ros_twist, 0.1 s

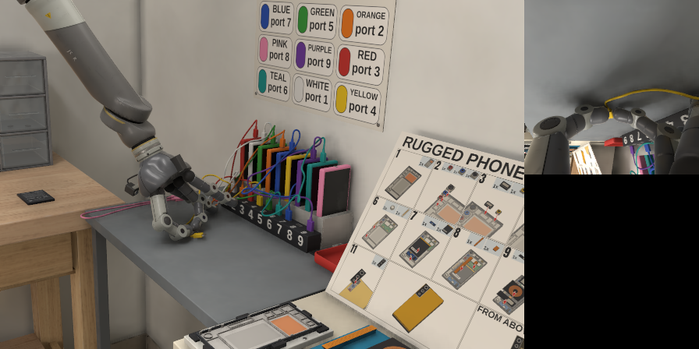R 596 -80 9, 13 -53 -84, 99 10 9, 5, tips 0 -16 157, 30 125 157, 0 13 160, -30 122 160. Base. Camera -263 -810 473, 80 53 -29, 56 -83 4

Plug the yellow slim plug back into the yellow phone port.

twist: {linear: {x: 0.000, y: 0.000, z: 0.000}, angular: {x: 0.00, y: 0.00, z: 0.00}}
gripper: {position: 0.000}
thumb: {thumb_x: 0.000, thumb_y: 0.011, thumb_z: 0.003}
index: {index_x: 0.000, index_y: 0.000, index_z: 0.000}
middle: {middle_x: 0.000, middle_y: -0.020, middle_z: 0.000}
ring: {ring_x: 0.000, ring_y: 0.000, ring_z: 0.000}
cmd_vel: {linear: {x: 0.000, y: 0.000}, angular: {z: 0.00}}
